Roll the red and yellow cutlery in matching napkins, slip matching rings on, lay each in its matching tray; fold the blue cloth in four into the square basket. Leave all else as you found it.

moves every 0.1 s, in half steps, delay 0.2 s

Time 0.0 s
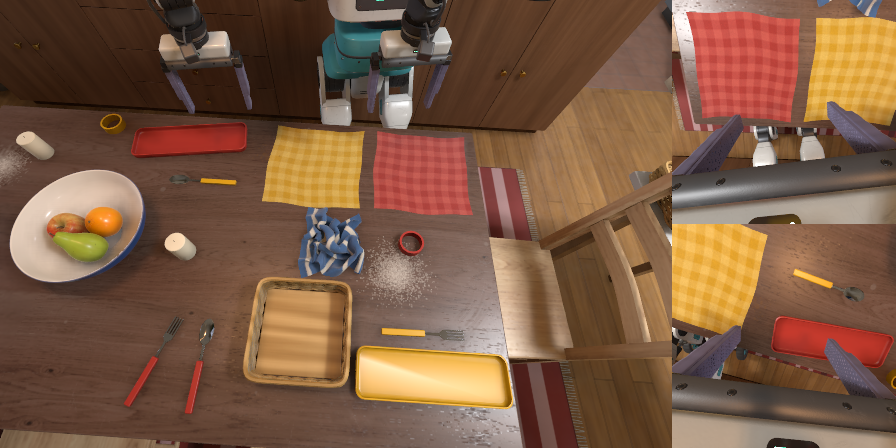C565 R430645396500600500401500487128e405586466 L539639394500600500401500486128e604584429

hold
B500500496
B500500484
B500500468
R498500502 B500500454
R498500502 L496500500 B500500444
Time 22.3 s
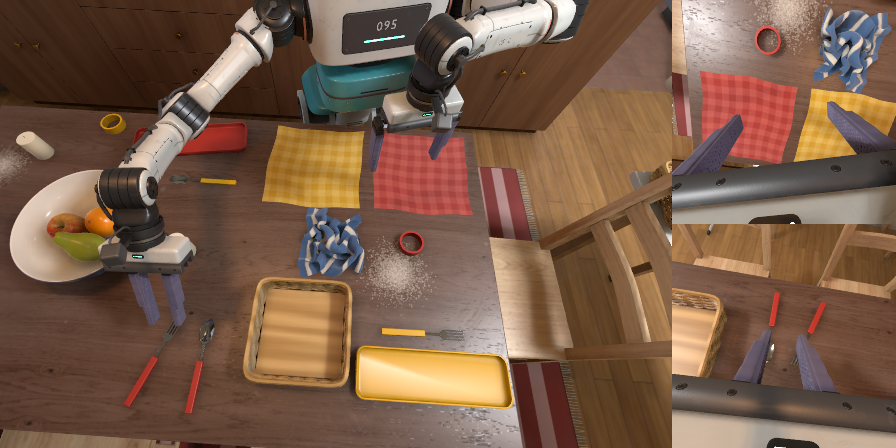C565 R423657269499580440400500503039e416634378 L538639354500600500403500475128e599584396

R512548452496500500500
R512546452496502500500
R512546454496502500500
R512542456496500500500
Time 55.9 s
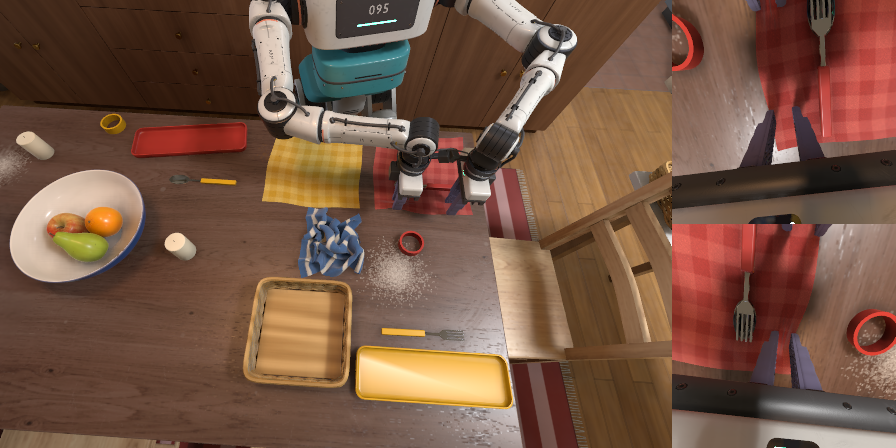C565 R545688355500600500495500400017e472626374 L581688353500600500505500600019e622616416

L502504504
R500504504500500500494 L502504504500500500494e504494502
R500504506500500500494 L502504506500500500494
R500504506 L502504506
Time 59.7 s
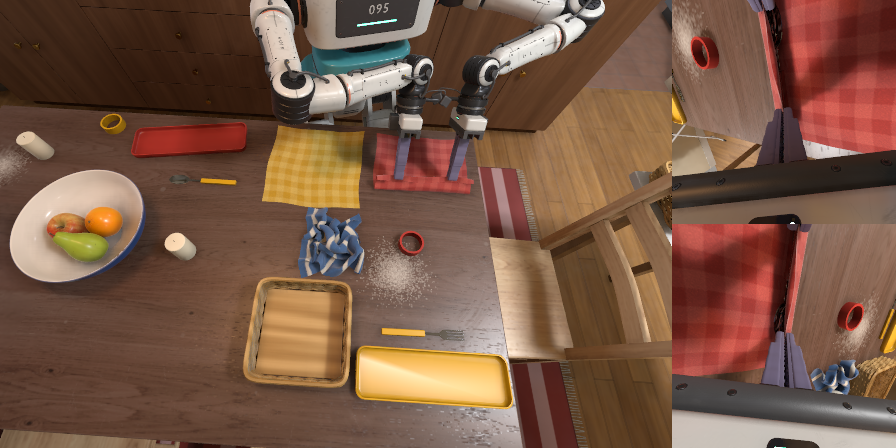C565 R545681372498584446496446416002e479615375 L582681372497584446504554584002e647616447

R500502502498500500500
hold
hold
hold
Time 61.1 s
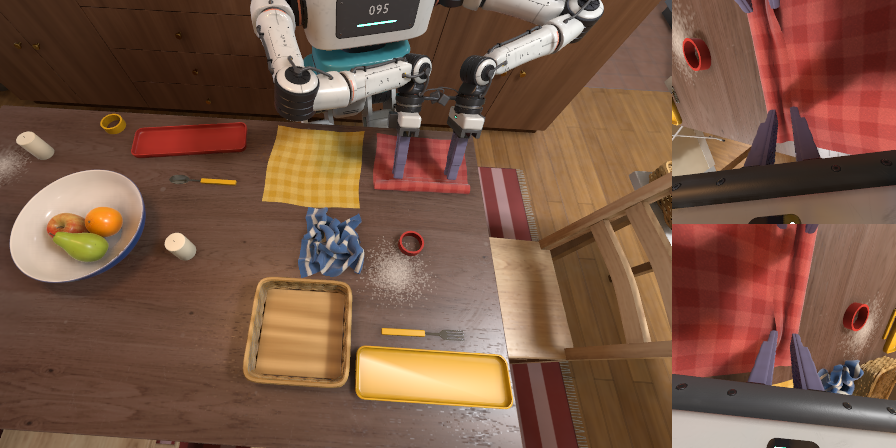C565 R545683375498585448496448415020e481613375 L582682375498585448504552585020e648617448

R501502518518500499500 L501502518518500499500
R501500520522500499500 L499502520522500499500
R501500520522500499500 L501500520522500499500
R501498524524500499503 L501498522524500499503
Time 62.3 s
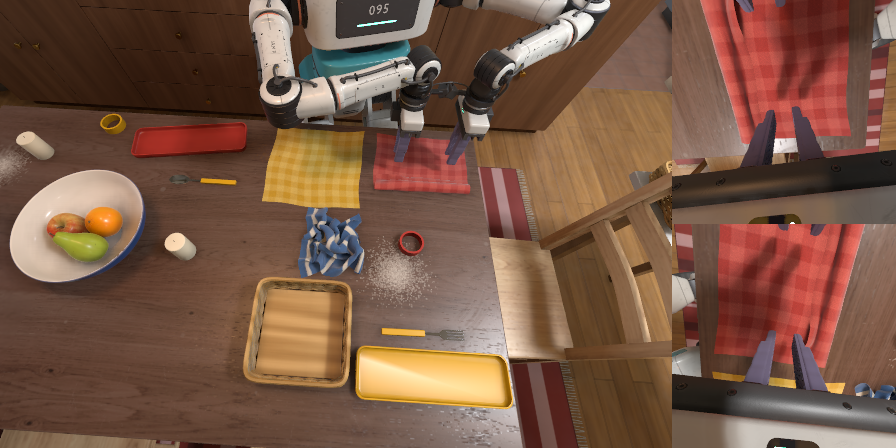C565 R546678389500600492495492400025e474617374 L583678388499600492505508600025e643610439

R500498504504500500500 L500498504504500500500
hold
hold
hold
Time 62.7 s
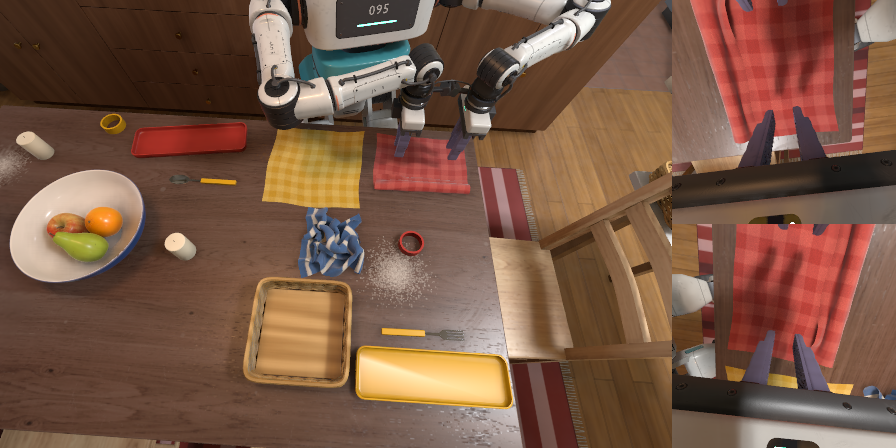C565 R546676392500600500495500400028e474618374 L583676390500600500505500600028e642609437

R500502508 L502502506
R499506518 L503506516
R499510534 L507510530e511496520
R498514546e512502502 L508514544
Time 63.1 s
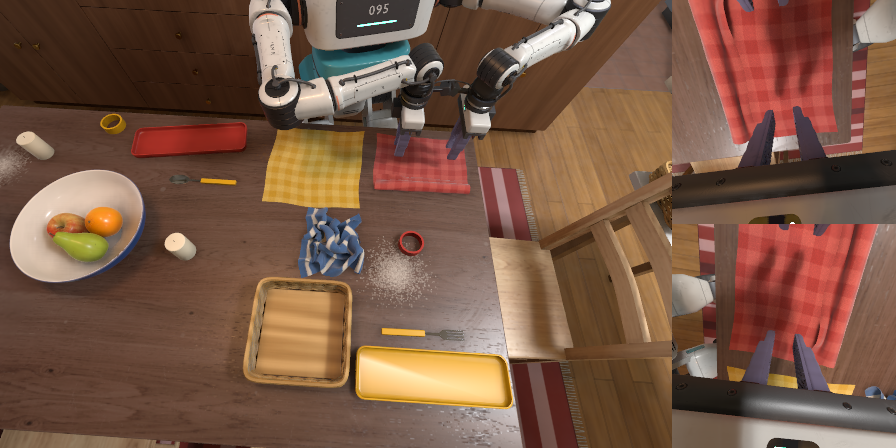C565 R546676393500600500495500400028e474618374 L583676391500600500505500600028e642609437

R498518554 L508516552
R498520556 L508520552
R498522544 L506522540
R499522528 L505522526
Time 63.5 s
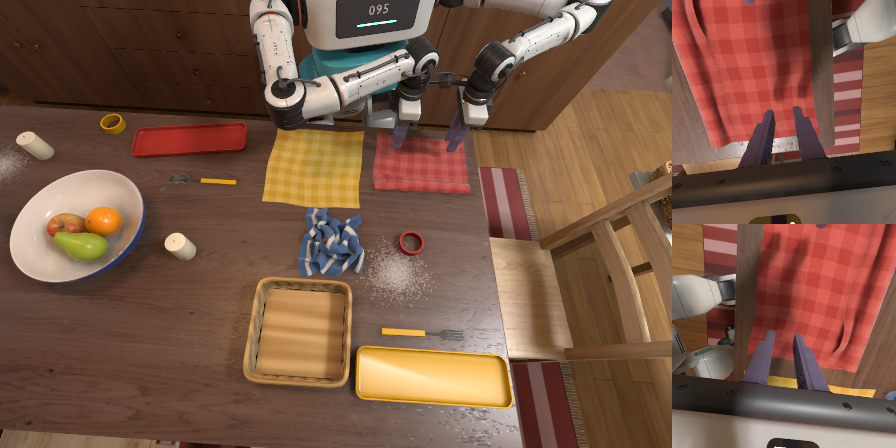C565 R546680404500600500495500400028e476619374 L585679401500600500505500600028e646609444

R499524516 L503522516
R500524508 L502522508
R500522504 L500522504
R500518502 L500518502
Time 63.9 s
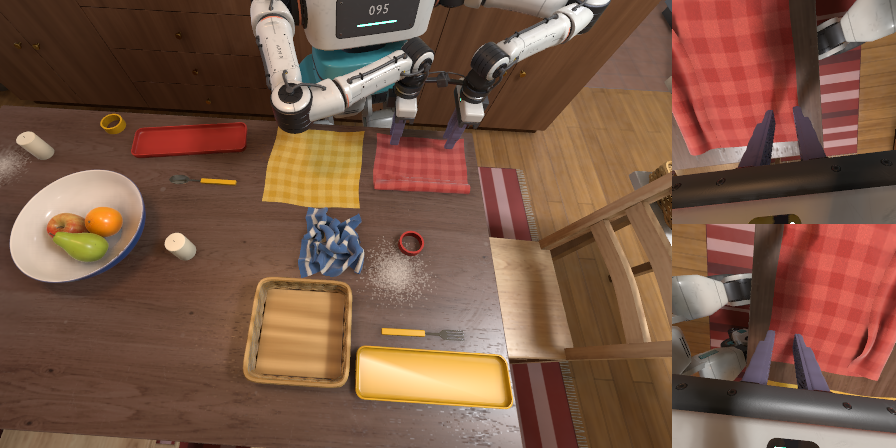C565 R546685409500600500495500400028e479622375 L586684406500600500505500600028e648612448

R500512500 L500512502
R500508500 L500508500
L500504500
hold
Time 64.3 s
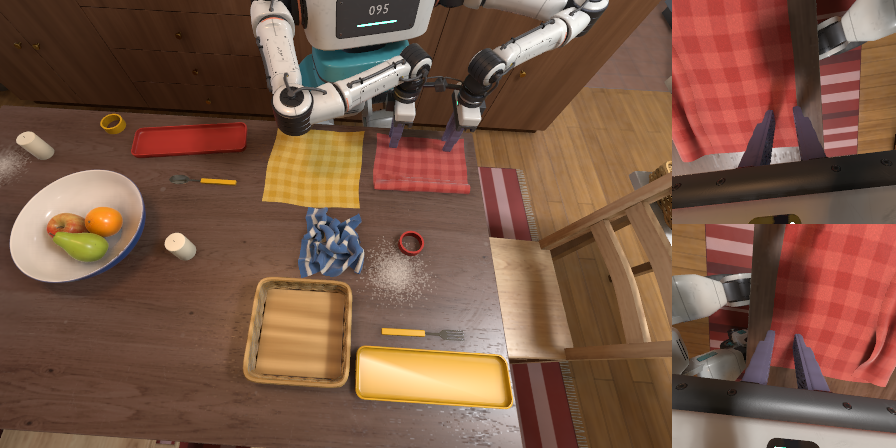C565 R545688410500600500495500400028e479625375 L586688407500600500505500600028e648613449

hold
R500504500500500500495 L500502500500500500495
hold
hold
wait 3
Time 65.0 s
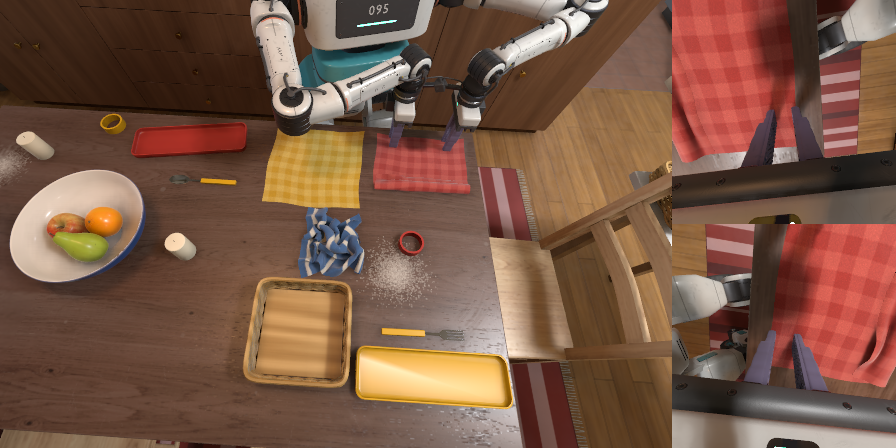C565 R546688410500600500496500400023e479625375 L586688407500600500505500600023e648614448

R500504498500500500496 L500502498500500500496
R500504496
R498504494500500500496 L500502496500500500496
R498504494 L500502494
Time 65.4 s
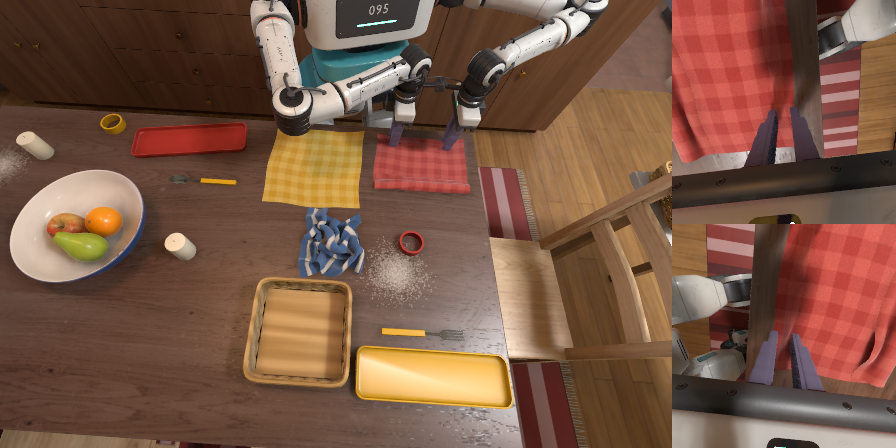C565 R546688410500600500496500400019e479625375 L586688407500600500505500600019e648614448

R498504494500500502496 L500502494500500500496
R500504492 L500502494
R500504494498500500494 L500502494500500500494
R498504494498500500494 L500502494500500500494
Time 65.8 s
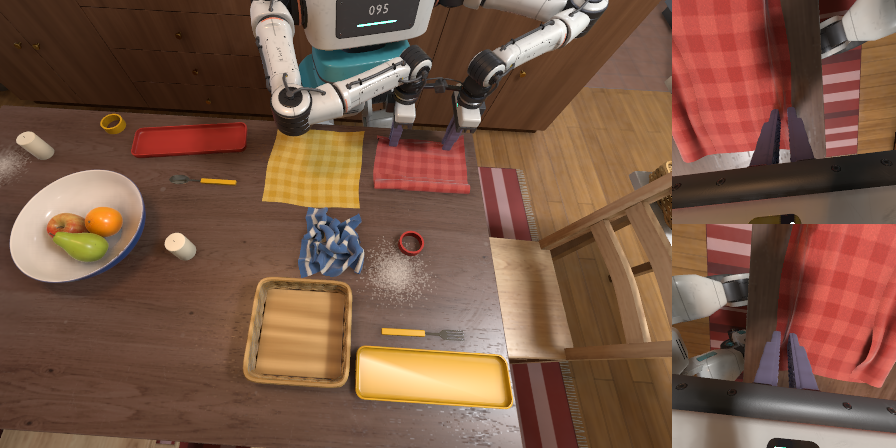C565 R546688409500600501496501400012e478625375 L586688406500600500505500600012e648614448

R498504494 L500502494500500500495
R498504492 L500502494
R498504492 L500504494
R498504494 L500504494
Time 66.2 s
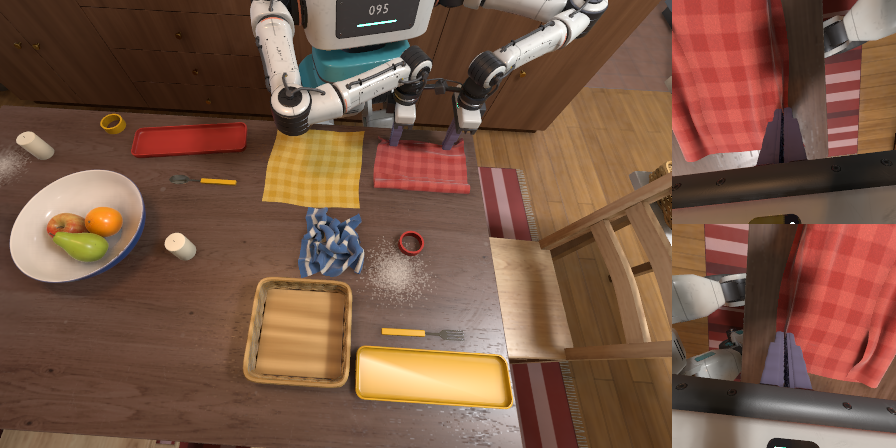C565 R546688408500600500496500400003e478625375 L586688405500600500505500600002e648614447

R498504494 L500502494
L500504494
R498504496
hold
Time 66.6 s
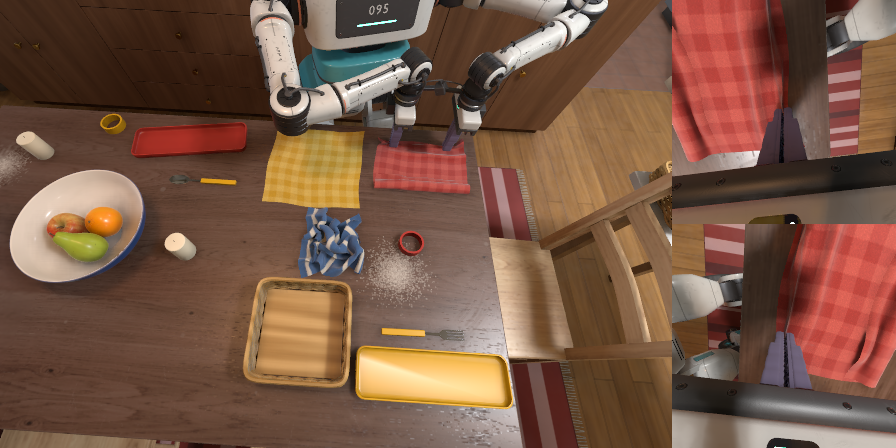C565 R546688407500600500496500400003e477624375 L586688404500600500505500600002e647614446

hold
R498498496 L500498496
R498492494 L500492494
R500480490500500500495 L500480490
R501468486 L501470486
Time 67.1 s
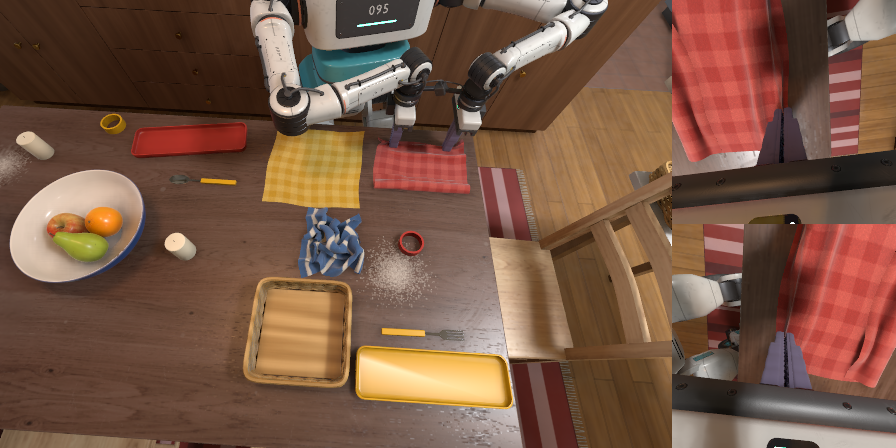C565 R545688406500600500496500400002e477624375 L586688404500600500505500600002e647614446

R499464482 L499464482
R497462476 L499462478
R499462472 L499464474
R499464472 L499466470
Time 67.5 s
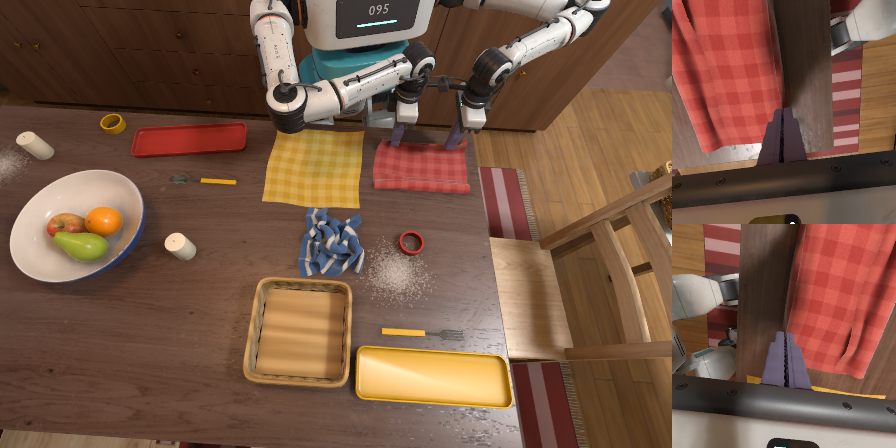C565 R545682403500600500496500400002e476621374 L586682401500600500505500600002e646611445

R497466470 L499466468
R497468468 L497468468
R497472466 L497472466
R498476462 L500474462498500500500
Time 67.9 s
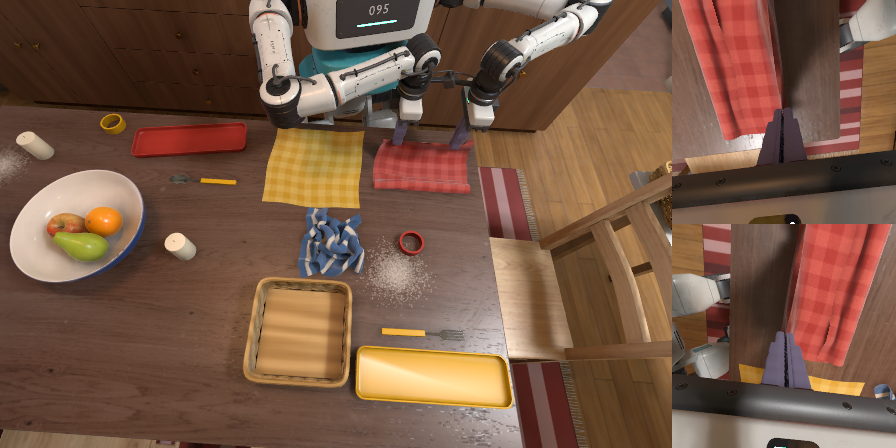C565 R545674397500600500496500400002e474617374 L585674394500600500505500600002e644608441

R500478460 L500478460e485486479
R500480458 L500482458e481482477
R498484456 L498484456e479486475
R496486458 L498486456e479492475
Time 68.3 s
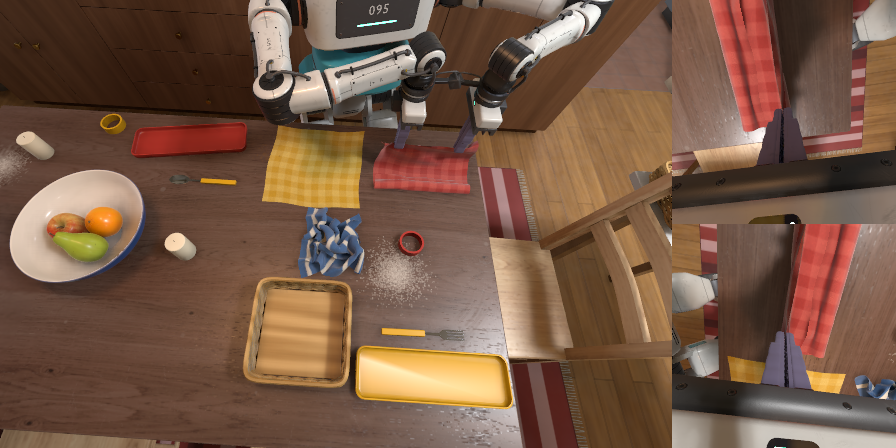C565 R545668389500600500496500400002e472614373 L585668386500600500505500600002e641605436

R498490456 L498490456e479500473
R498496456 L498496456e479500475
R498504456 L500504456
R498508454 L500508456
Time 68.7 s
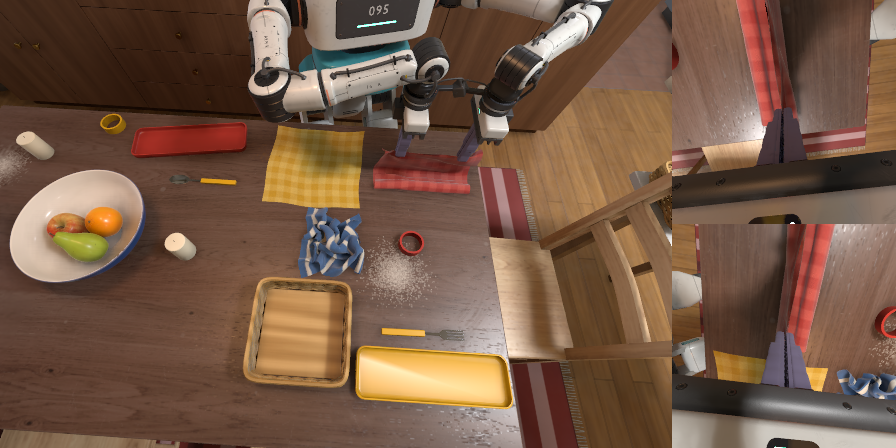C565 R544665379500600500496500400002e471612373 L584665376500600500505500600002e636604430

R498510454 L498510454
R498512456e498500500 L498512454
R498516458e498498500 L498516458
R498520460 L500520460
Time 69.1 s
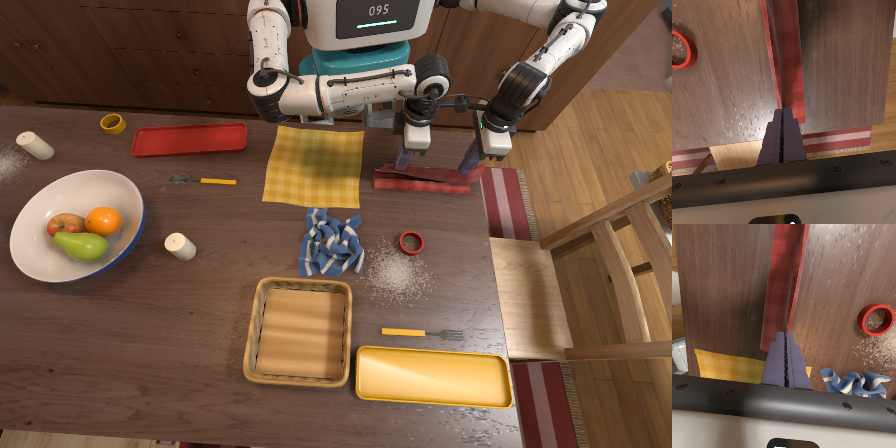C565 R544666369500600500496500400002e470613373 L584666366500600500505500600002e631604425

R500526462 L499526464
R499530466 L499530466
R497532468 L499532466
R497532468 L497532468
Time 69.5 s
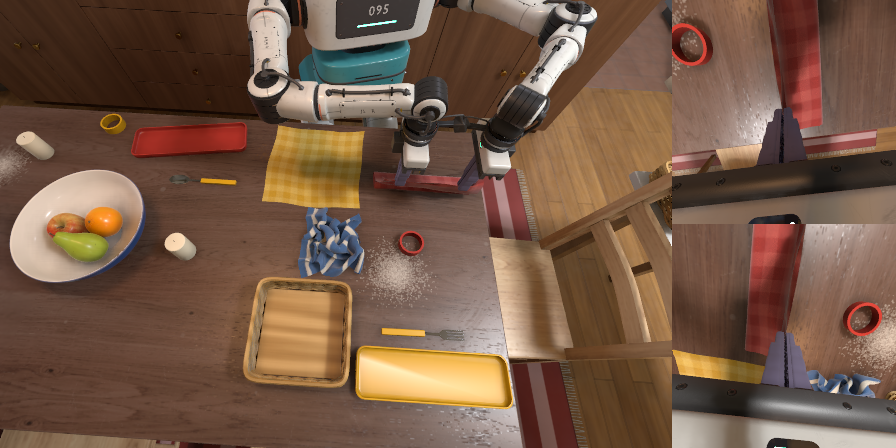C565 R543670360500600500496500400002e470614373 L584670357500600500505500600002e625606420

R499530470 L499530470
R499526474 L499526474
R499518482 L499520482
R498510488 L500510488
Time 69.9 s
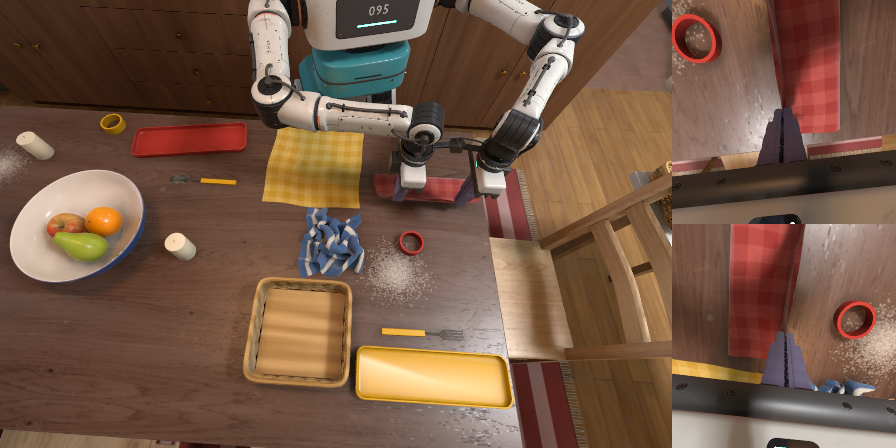C565 R543677353500600500496500400002e471617373 L583677350500600500505500600002e620610415

R500504494 L500504494
hold
hold
hold
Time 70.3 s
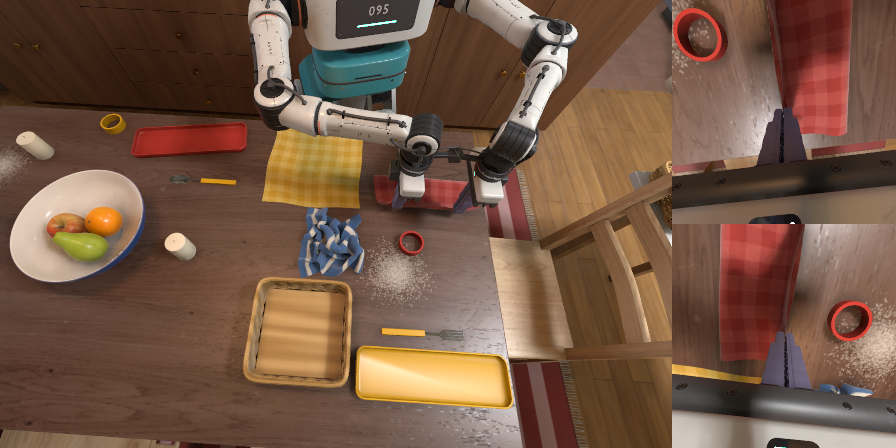C565 R543680350500600500496500400002e472618373 L583680347500600500505500600002e618612414

R500502500 L500500498
R500504498 L500502496
R498506492 L500506494
R498508490 L500508490
R498510488 L499510486
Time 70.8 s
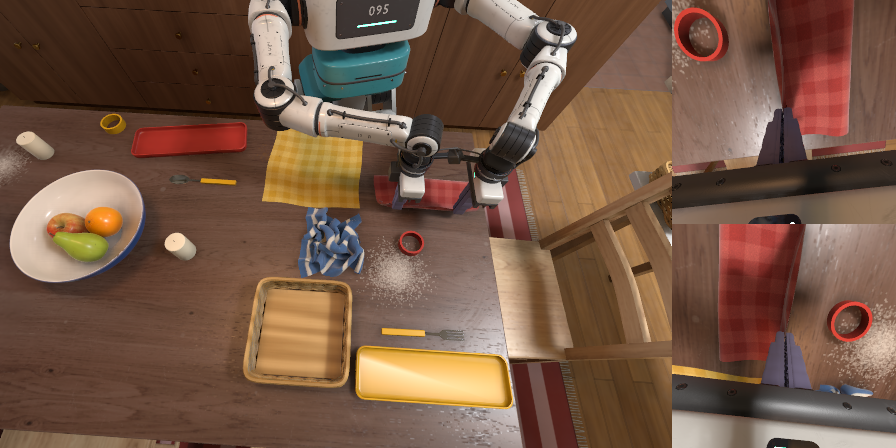C565 R543681349500600500496500400002e472618373 L583681346500600500505500600002e618612414

R499512486 L499510484
R501510486 L501510486
R500508488 L500508488
R500506492 L500506492
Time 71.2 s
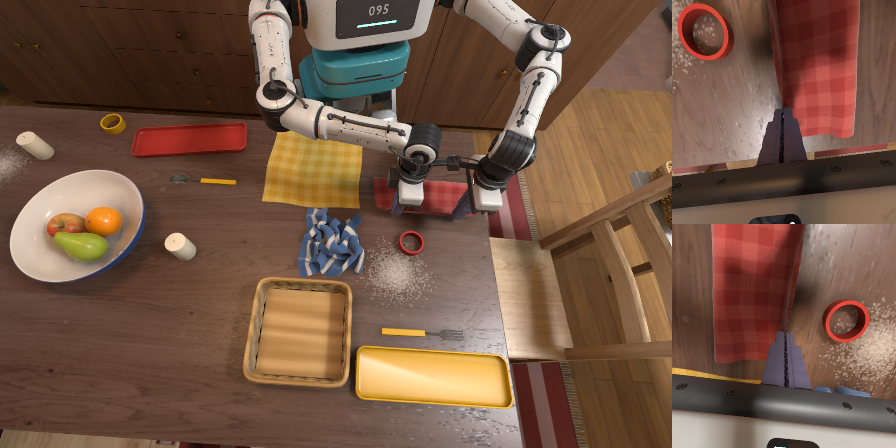C565 R542683346500600500496500400002e472619373 L583683344500600500505500600002e615613412

R500504496 L500504496
L500502498
hold
hold
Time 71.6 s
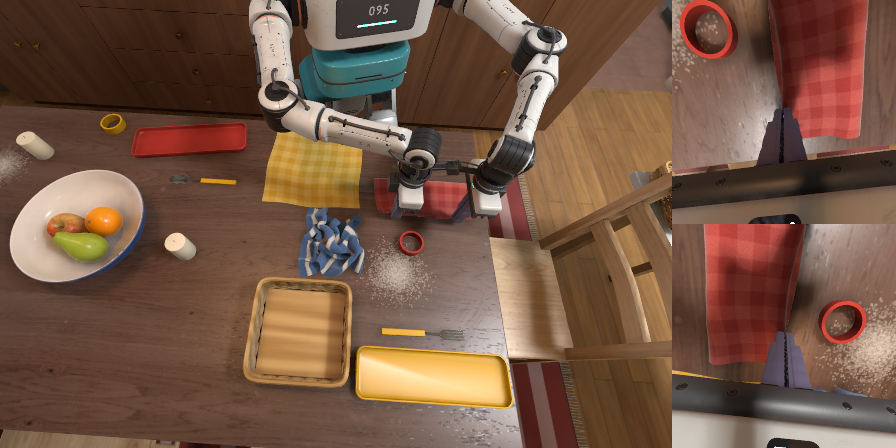C565 R543684345500600500496500400002e473620374 L583684342500600500505500600002e613614411

hold
R498500498
R498500498500500500510 L500500498500500500510
R500500496500500500507 L500500496500500500507
R500498494500500500513 L500500494500500500513
R500498494 L500498494
R500498494500500500516 L500498494500500500513
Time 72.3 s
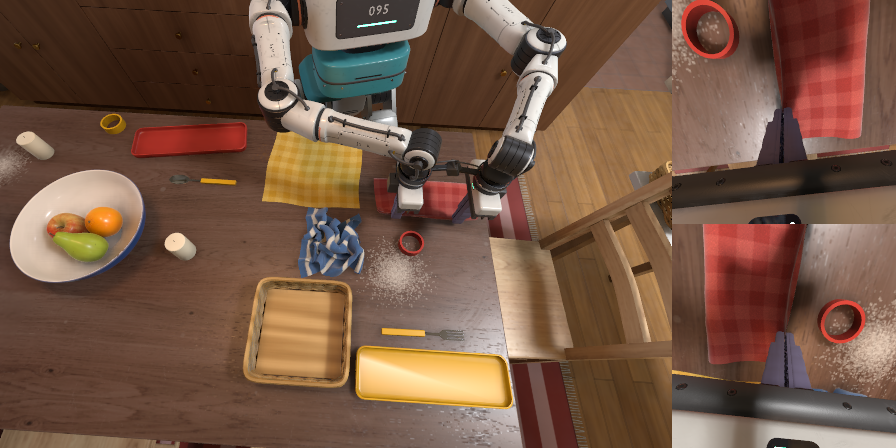C565 R543684344500600500496500400002e473620374 L583684341500600500505500600002e613614411

R500498494 L498498492
R498498492 L498498492
R498498490 L498498492
R500496490 L498496490
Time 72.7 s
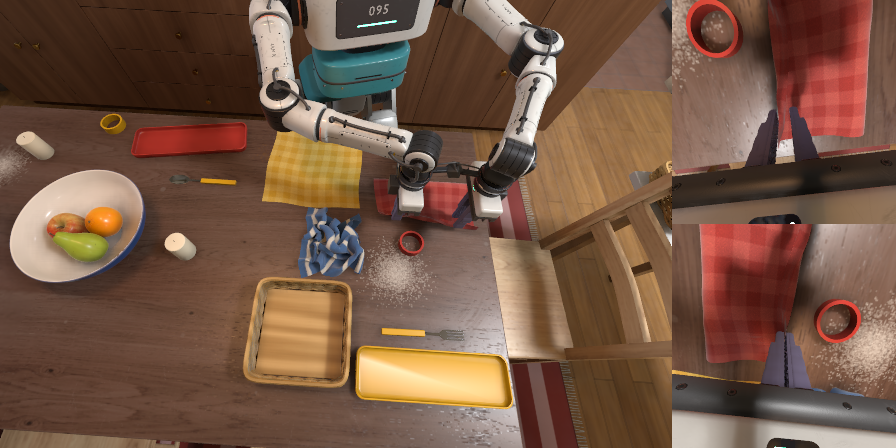C565 R543684343500600500496500400003e474620374 L583684340500600500505500600018e611614410

R500492488 L500492488
R498488488 L500488488
R500480492 L498480490
R502472498500500500504 L500472496500500500503
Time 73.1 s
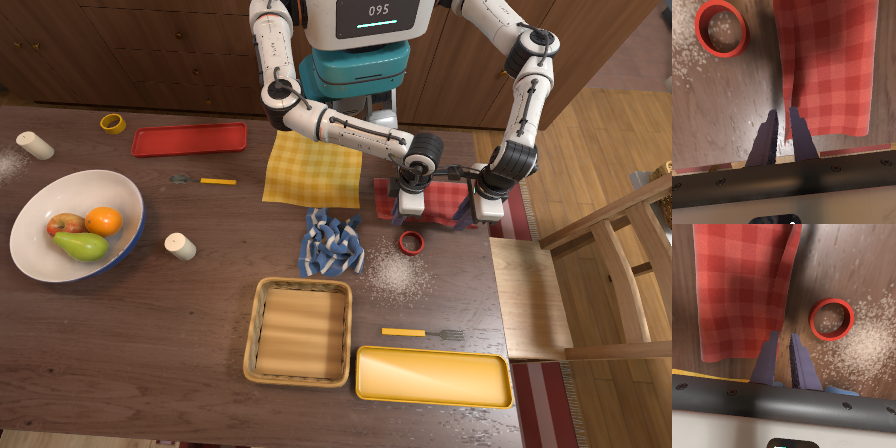C565 R542683341500600500496500400018e475619374 L583683338500600500505500600018e608614409

R504466510 L502466510e514476509
R505466524500500500514e494478498 L499466526500500500514
R510472542 L498474544
R514484557500500500514 L496484560500500500513
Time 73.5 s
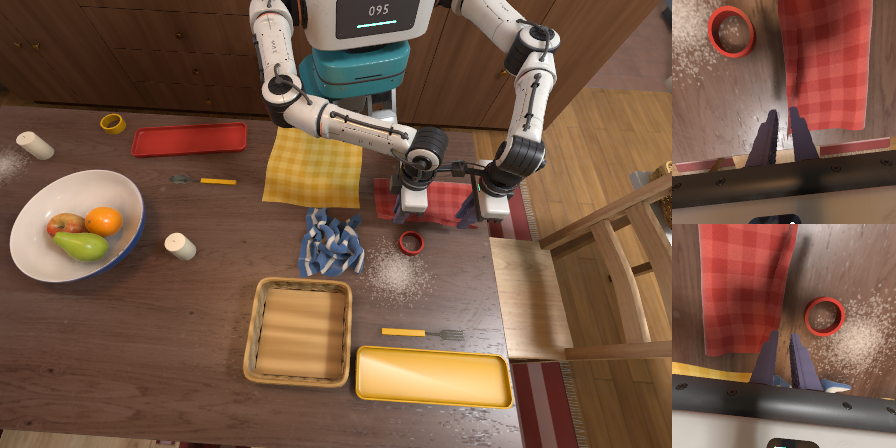C565 R543677340500600500496500400020e476616374 L583677337499600500505500600018e608610409

R517492567 L495492570
R519494571500500500510 L495494574502500500511
R519496567 L495496572
R516498559502500500504 L495498564502500500504
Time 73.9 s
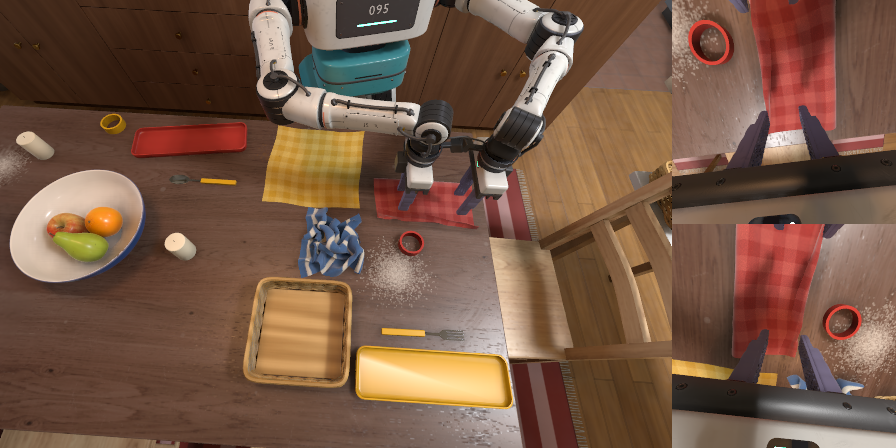C565 R546673352500600500496500400046e474614373 L582673350500600499505501600045e620608415

R510500542 L498498546
R507500526 L499498528e514494513
R504500512 L498500512e506494506
Le500498500
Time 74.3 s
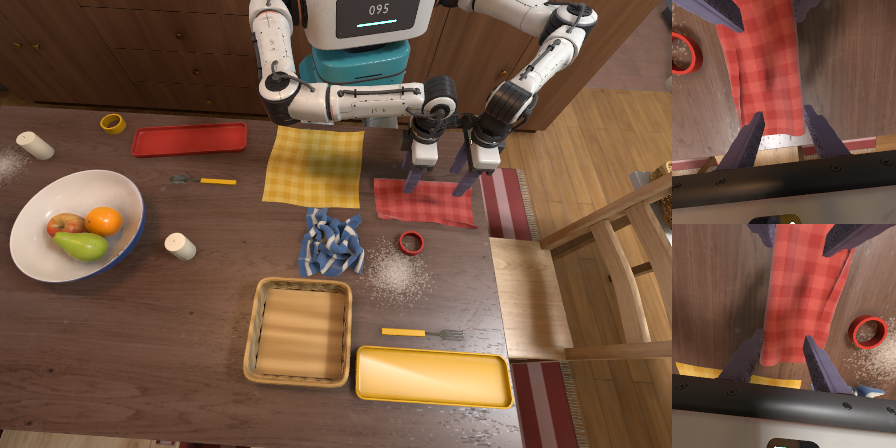C565 R549672365500600500496500400060e475615374 L581672363500600499505501600060e629608422

hold
hold
hold
L500500502
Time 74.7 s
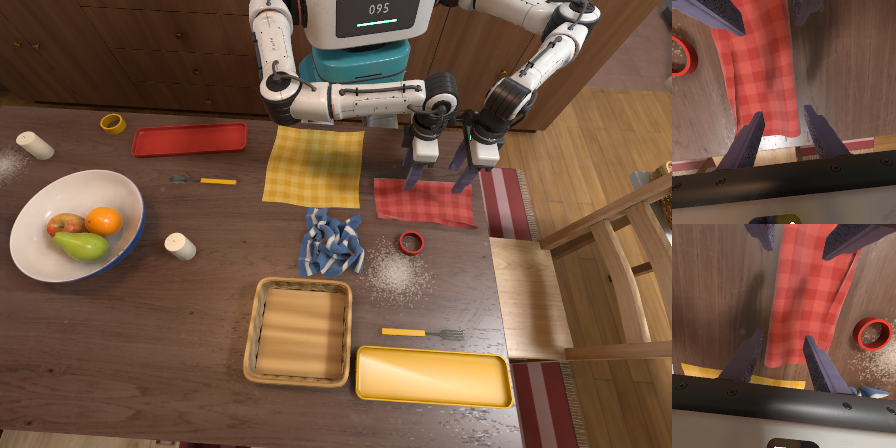C565 R549672366500600500496500400060e475615374 L581672365500600500505500600060e629607422

R500502502 L500504502
R502508502 L502508502
R504518504500500500497 L504518504500500500497
R504530506 L504530506
R504536506 L504536506
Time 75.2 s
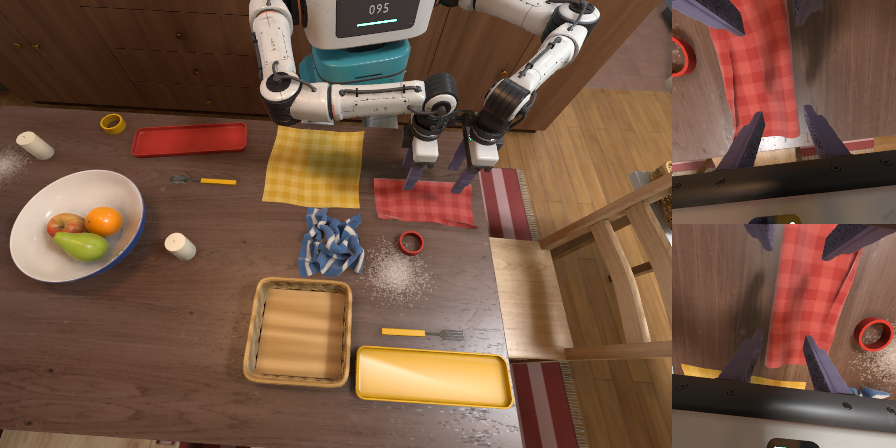C565 R550673367500600500496500400060e475616374 L581673365500600500505500600060e629607423

R504536506500500500496 L502534504
R504532504 L502532504
R502528502e500506500 L500528502
R500526500 L500524500
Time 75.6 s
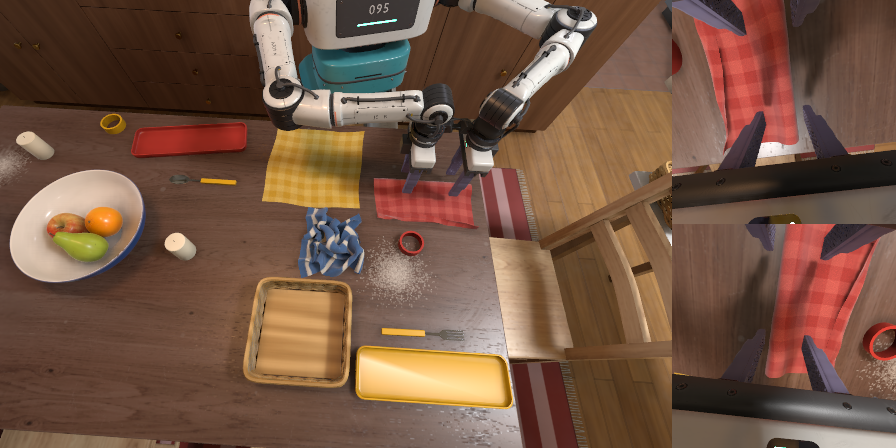C565 R550680368500600500496500400056e476620374 L582680367500600500505500600057e631611423

R500522498 L500520500e500504500
R500516500 L500516500
R500510500 L498510500
R500506500 L500506500
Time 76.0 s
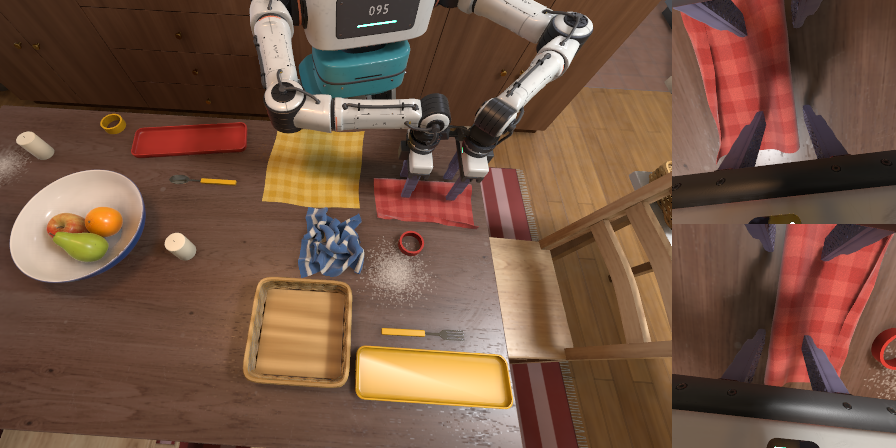C565 R551686368500600500496500400056e476621374 L582686367500600500505500600057e631613423

hold
hold
hold
R500500500500500500497 L500500502500500500497
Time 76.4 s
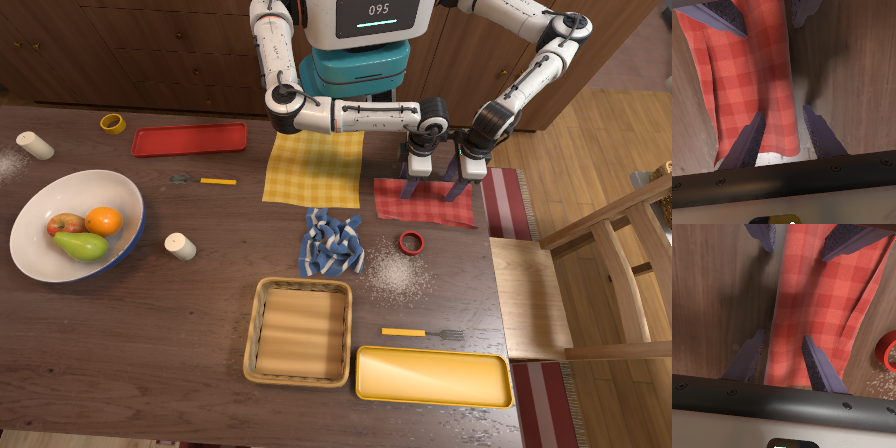C565 R551688368500600500496500400056e476622374 L582687367500600500505500600057e631614423

R500500502
L500500502
R500500502500500500497
L500500500500500500497
R500500500500500500497 L500500500500500500497
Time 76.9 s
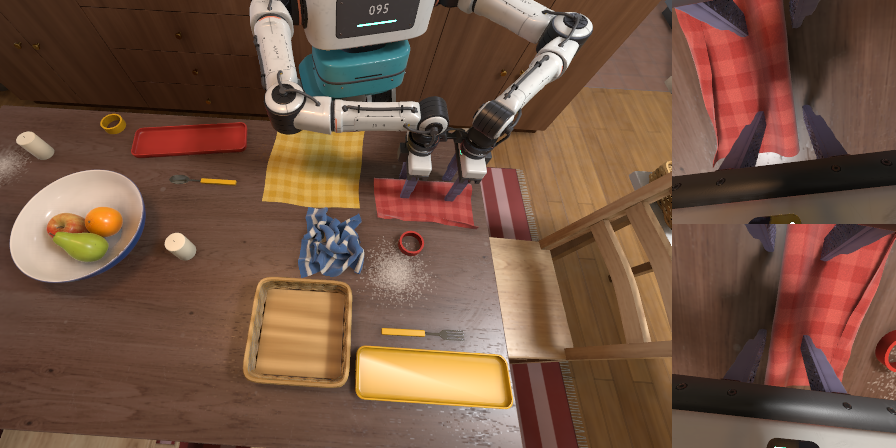C565 R551688369500600500496500400050e476622374 L582687367500600500505500600054e631614424

L500500500500500500497
R500500500500500500497 L500500500500500500497
L500500500500500500497
R500500500500500500496 L500500500500500500497
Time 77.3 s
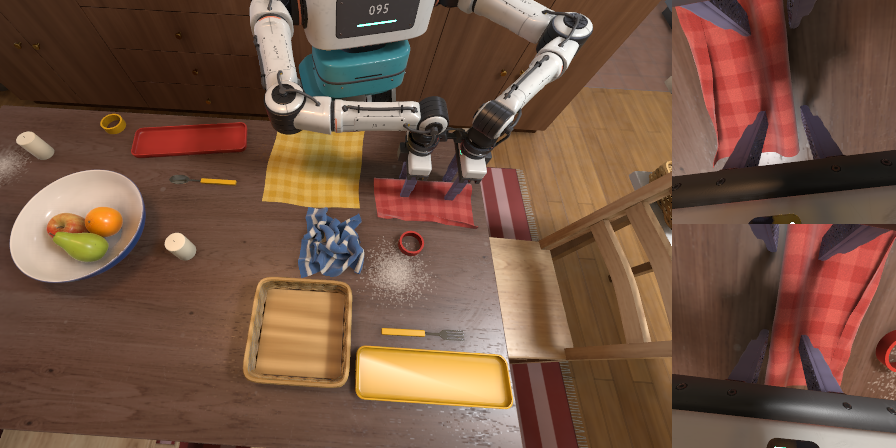C565 R551688369500600500496500400044e476622374 L582687367500600500505500600048e631614424

L500500500500500500497
L500500500500500500497
L500500500500500500497
L500500500500500500497
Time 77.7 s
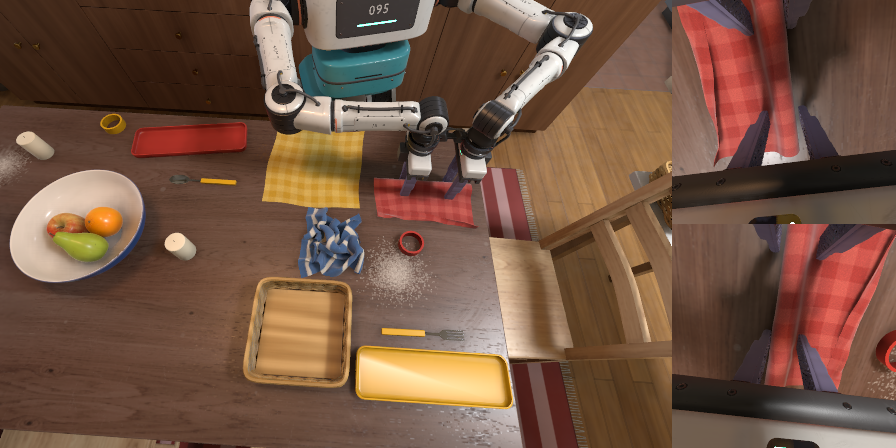C565 R551688369500600500496500400040e476622374 L582687367500600500505500600042e631614424

L500500500500500500497
L500500500500500500497
L500500500500500500497
R500500500500500500497 L500500500500500500497
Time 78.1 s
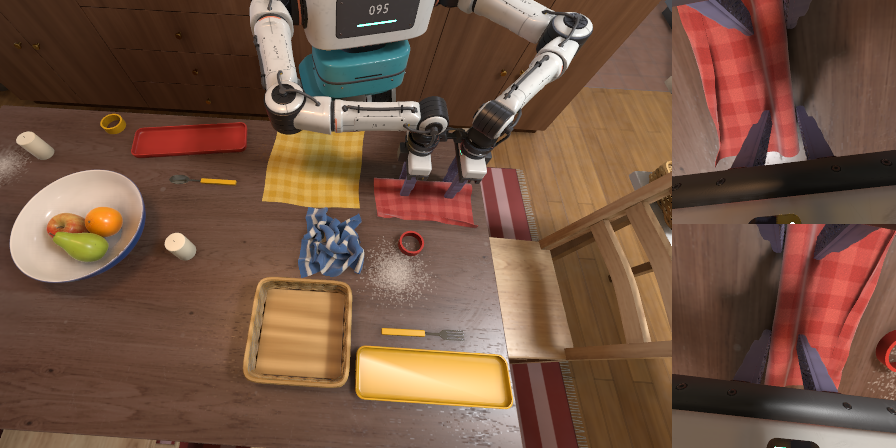C565 R551688369500600500496500400040e476622374 L582687367500600500505500600036e631614424

L500500500500500500497
L500500500500500500497
R500500500500500500497 L500500500500500500497
L500500500500500500497
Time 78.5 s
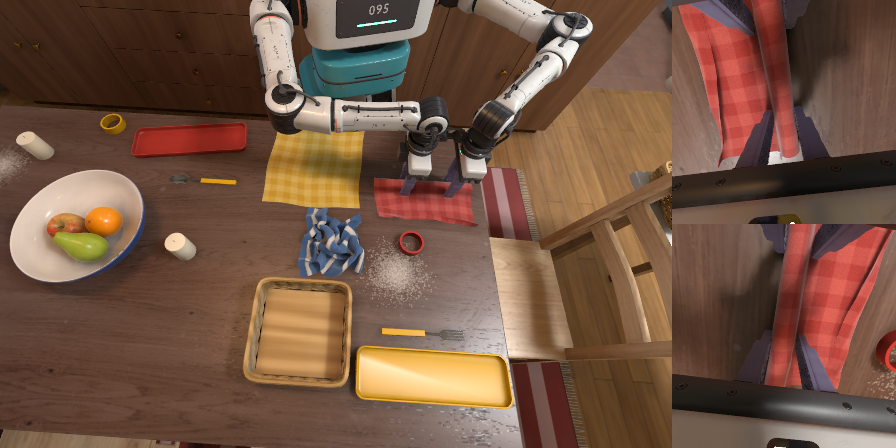C565 R551688369500600500496500400037e476622374 L582687367500600500505500600030e631614424

R500500500500500500497 L500500500500500500497
L500500500500500500497
R500500500500500500497 L500500500500500500497
L500500500500500500497
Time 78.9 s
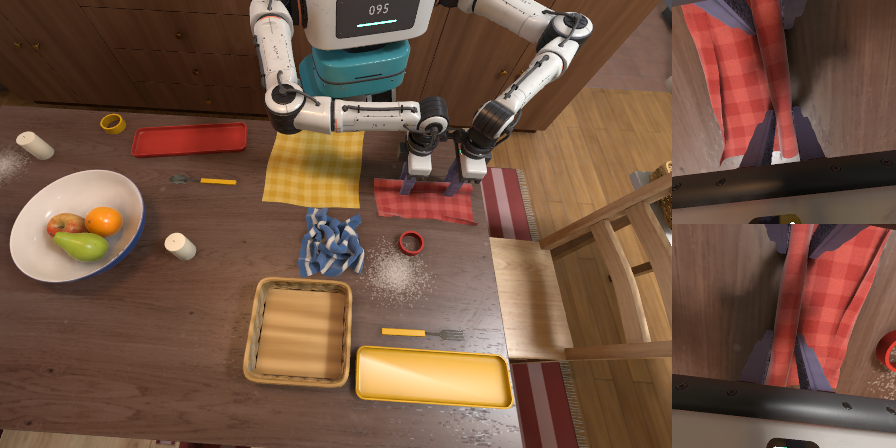C565 R551688369500600500496500400033e476622374 L582687367500600500505500600024e631614424

R500500500500500500497 L500500500500500500497
L500500500500500500497
L500500500500500500497
L500500500500500500497
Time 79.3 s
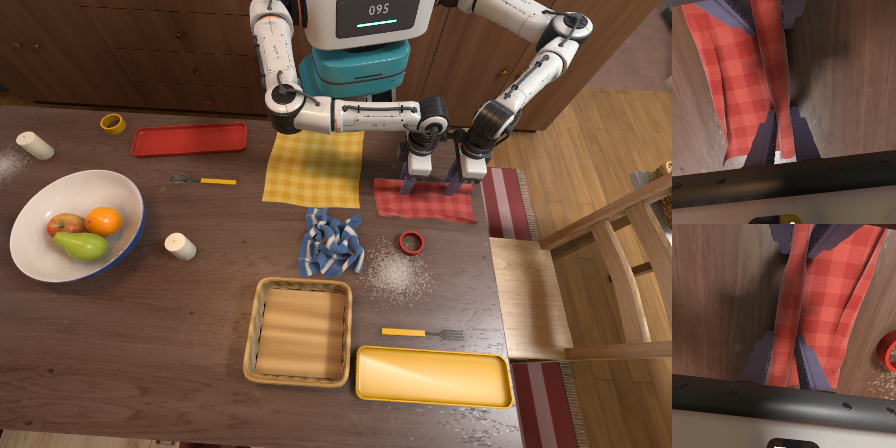C565 R551688369500600500496500400032e476622374 L582687367500600500505500600019e631614424

hold
L500500500500500500497
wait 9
R500494500 L500494500
R500488500 L500488502
R500478502 L500478502
R500468504 L500468504
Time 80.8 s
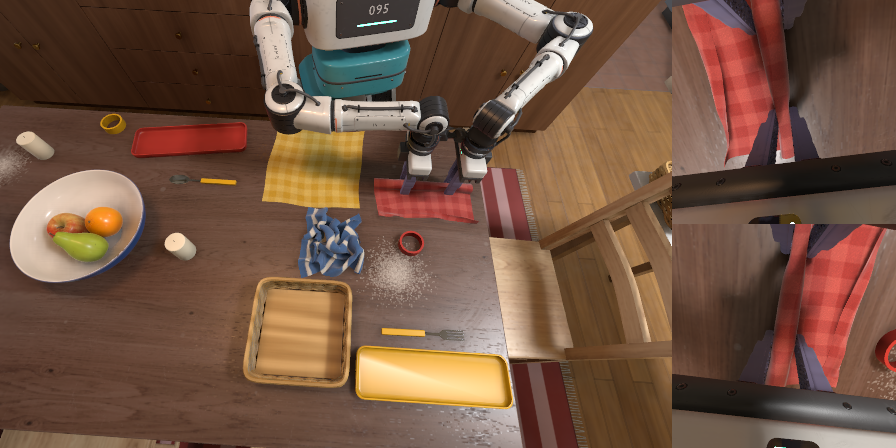C565 R551687369500600500496500400032e476622374 L582686367500600500505500600018e631614424

R500460506 L500460506
R502458510 L500458510
R501458516 L501458514
R501460520 L501458520
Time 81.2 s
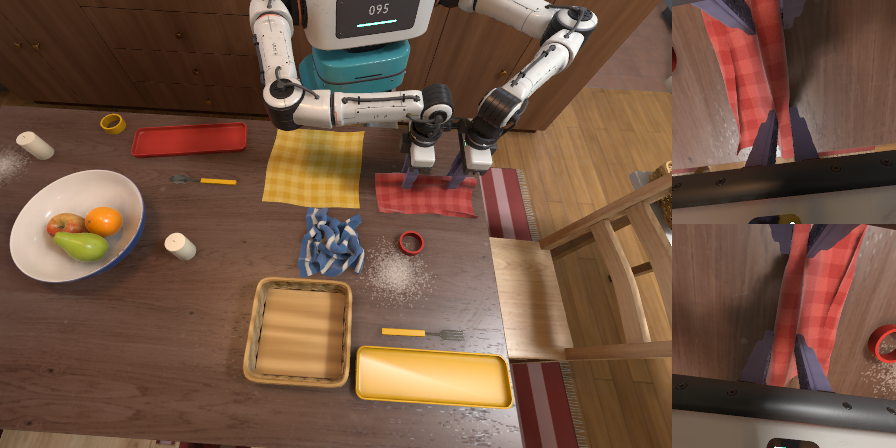C565 R551679370500600500496500400032e476619374 L582679368500600500505500600018e632611424

R501460522 L501460522e510478512
R501460522 L501460522e508474512
R501462524 L501462524
R501462526 L501464524
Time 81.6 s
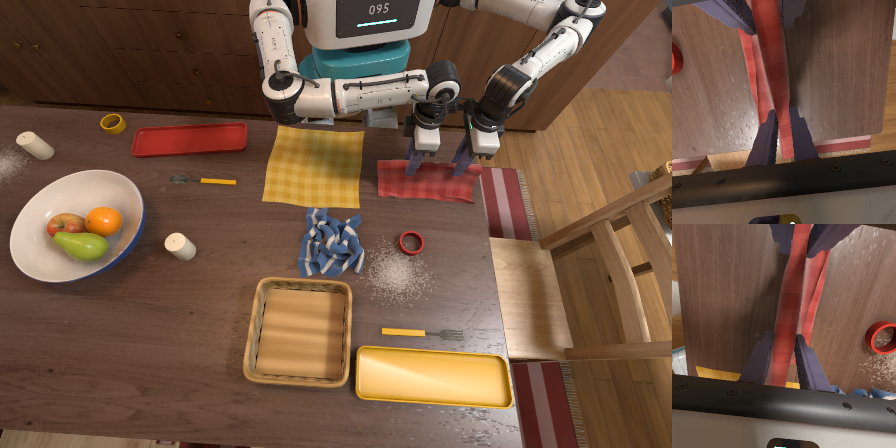C565 R551670374500600500496500400032e476615374 L582670373500600500505500600018e634607427

R501466528e506474502 L501466528
R501472530e502468502 L501470532
R503478534e504462504 L503476532
R503484532 L503484530
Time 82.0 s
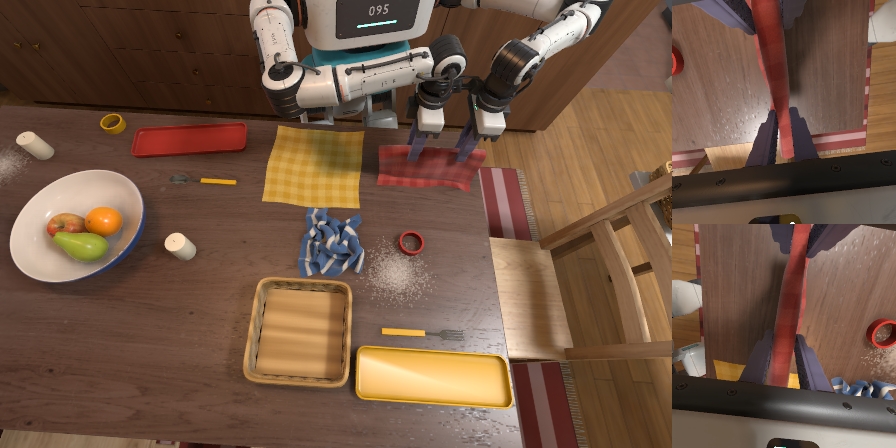C565 R551662380500600500495500400032e477610374 L582662379500600500505500600018e636603430

R501490522 L501490522
R500492512 L499492514
R500496506
hold
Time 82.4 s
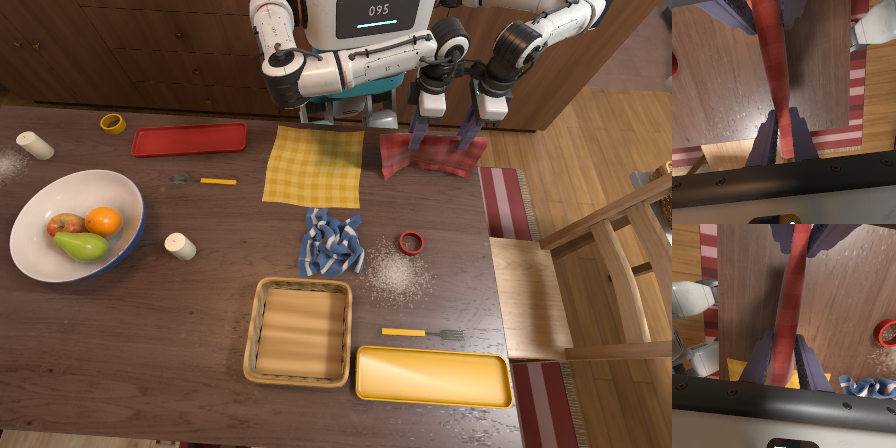C565 R551659386500600500495500400032e478605375 L582659384500600500505500600018e638601434

hold
hold
hold
hold
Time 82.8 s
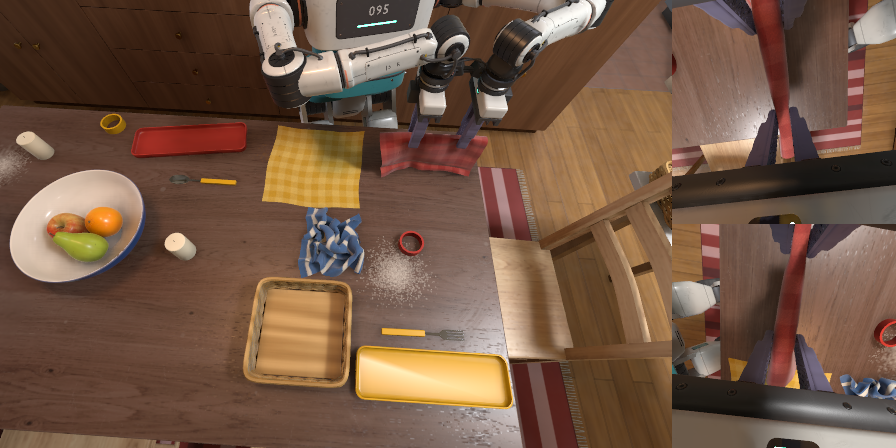C565 R551659386500600500496500400032e478605375 L582658385500600500505500600018e639601434

hold
L500500500
hold
hold
